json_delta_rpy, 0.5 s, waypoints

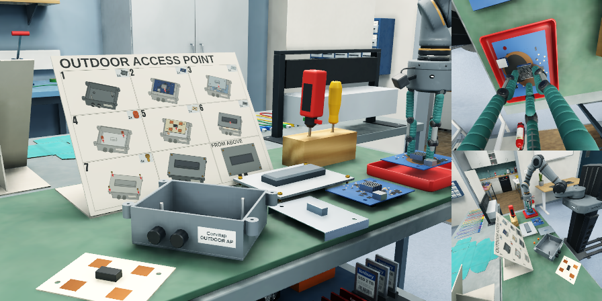R 470 -267 68, 0 0 -100, 87 50 0, 35. Camera -75 696 314, 77 -59 -24, -60 -80 1

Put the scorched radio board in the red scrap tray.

{"arm": {"position": {"x": -2.0, "y": -8.1, "z": -17.9}, "rotation": {"roll": 0.1, "pitch": -0.1, "yaw": 0.0}, "grip": 0.21}}
